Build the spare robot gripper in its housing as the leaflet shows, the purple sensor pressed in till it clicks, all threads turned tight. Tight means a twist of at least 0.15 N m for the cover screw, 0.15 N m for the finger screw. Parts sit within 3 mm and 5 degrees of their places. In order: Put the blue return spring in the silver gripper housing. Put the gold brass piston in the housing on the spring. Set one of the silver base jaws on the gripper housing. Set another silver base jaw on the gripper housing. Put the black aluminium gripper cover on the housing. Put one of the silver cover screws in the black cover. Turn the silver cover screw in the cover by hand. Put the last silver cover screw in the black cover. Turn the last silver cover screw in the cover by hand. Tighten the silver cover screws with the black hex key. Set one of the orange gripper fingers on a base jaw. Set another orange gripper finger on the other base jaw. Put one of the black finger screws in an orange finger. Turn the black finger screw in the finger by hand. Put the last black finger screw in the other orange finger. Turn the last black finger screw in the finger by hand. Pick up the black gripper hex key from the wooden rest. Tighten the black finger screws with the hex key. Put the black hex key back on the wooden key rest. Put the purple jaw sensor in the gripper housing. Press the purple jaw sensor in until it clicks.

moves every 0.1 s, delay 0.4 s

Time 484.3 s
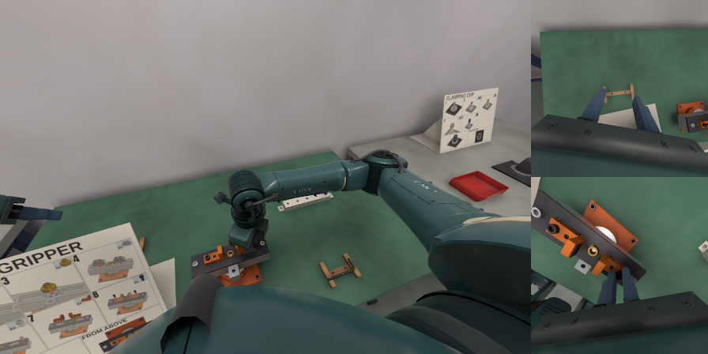C543 R496620307501600500554500584012e568569321 L382586306501587550600499499047e371539204 E483543

R500498500499556501500
R500498500500556500500
R500498500500556500500
R500498500499556500500e499510495
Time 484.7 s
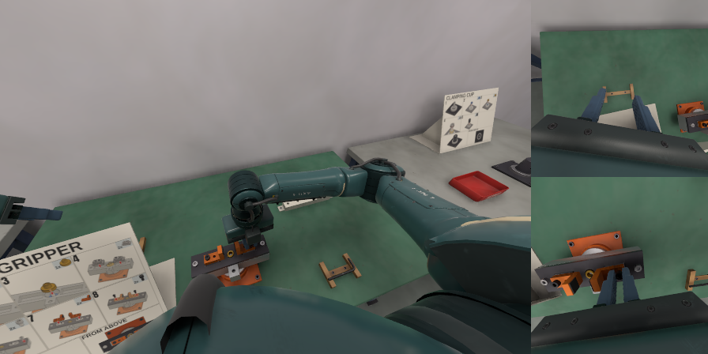C543 R496620307500600500599500516012e568574319 L382586306501587550600499499047e371539204 E483543

R500498501499556500500
R500498501499552500500
R500498501500533500500
R500498501500512500500
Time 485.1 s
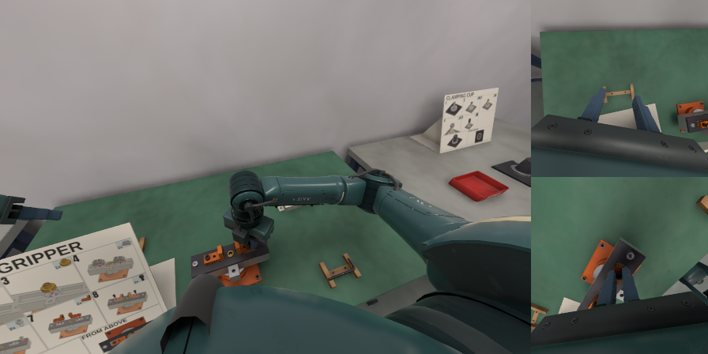C543 R496620306500600501578500438012e568579316 L382586306501587550600499499047e371539204 E483543

hold
hold
R500498500501477500510
R500498500501453501507
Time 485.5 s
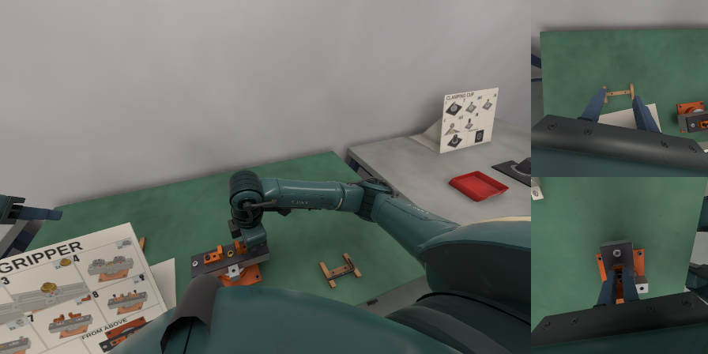C543 R496620307501600500538500408012e567583314 L382586306501587550600499499047e371539204 E483543

R500498500501444501500
R500501499501444500500
R500501500501444499500
R500500500501444499500
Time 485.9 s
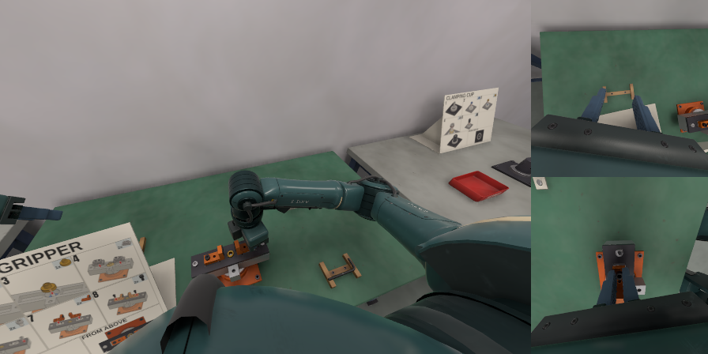C543 R496620307501600500558500418016e567582315 L382586306501587550600499499047e371539204 E483543

R500500500500444500500
R500500499500444500500
R500500500501444500500
R500500500501444500500
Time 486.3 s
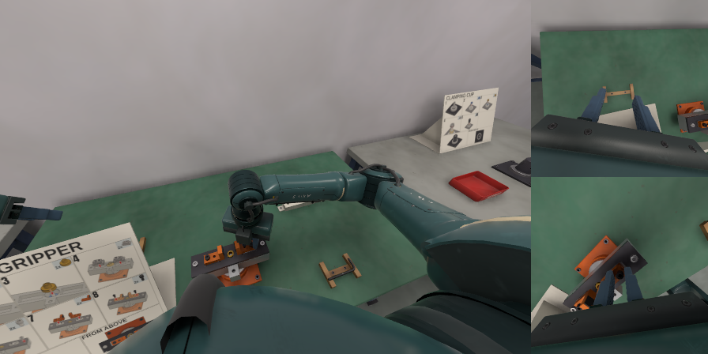C543 R496620307501600501600499499019e568574319 L382586306501587550600499499047e371539204 E483543

R501500500500444500500
R500500500500444500500
R500500500501444500500
R500500499501444500500
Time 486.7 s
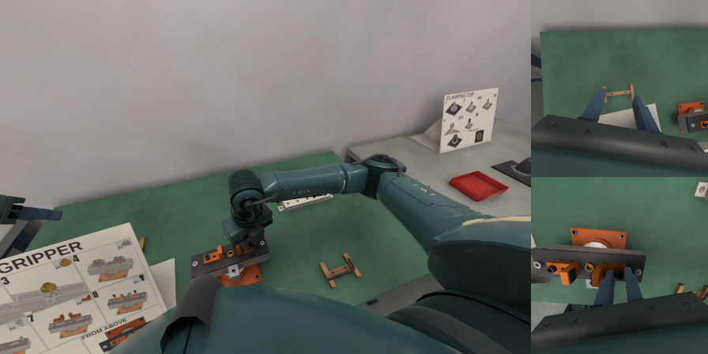C543 R496620307501600500568499573019e568569321 L382586306501587550600499500047e371539204 E483543

R500500499500444500500
R500500500500444500500
R500500501500444500500
R500500500501444500500
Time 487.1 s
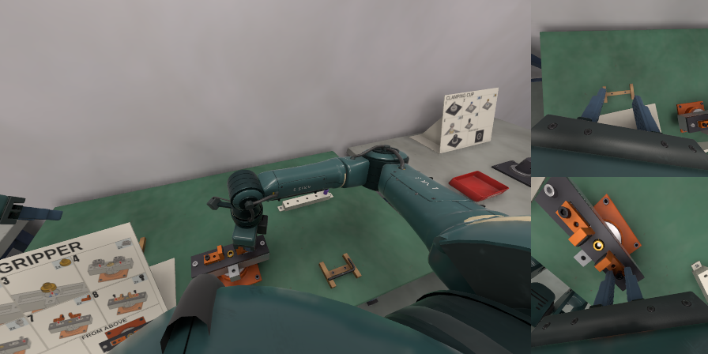C543 R496620307501600500502500600019e568565322 L382586306501587550600499500047e371539204 E483543

R500500500501444500500
R500500500500444500500
R500500500500444500500
R500500500501444500500
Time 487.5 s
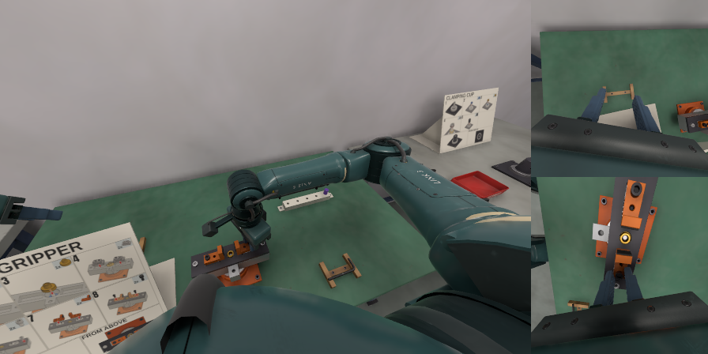C543 R496620307501600500420501561019e567560324 L382586306501587550600499500047e371539204 E483543

R500500499501444500500
R500500500500444499500
R500500500500444499500
R500500500501444500500
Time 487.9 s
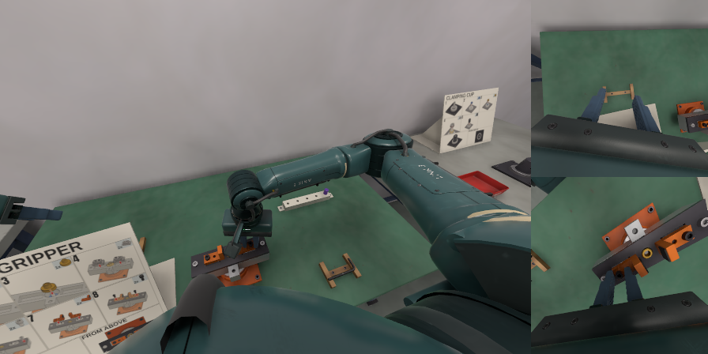C543 R496620307501600500402501482019e567556325 L382586306501587550600499499047e371539204 E483543

R500500500501444500500
R500500500500452500481
R500500500500491500500
R501500500500532500500
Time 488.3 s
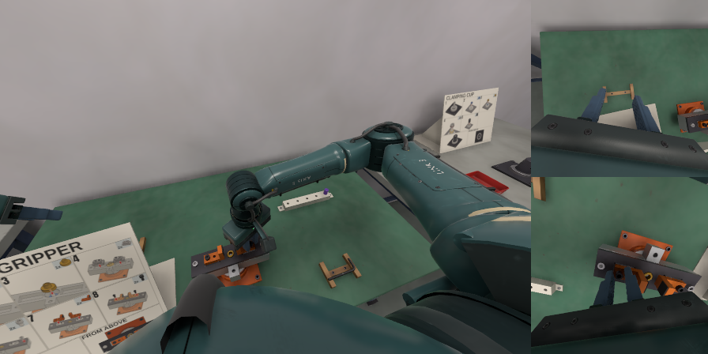C543 R496620307501600501448501415019e566553325 L382586306501587550600499499047e371539204 E483543

R500500500499552500500
R500500500499556500500
R500500499499556500500
R500500499500556500500e501506499
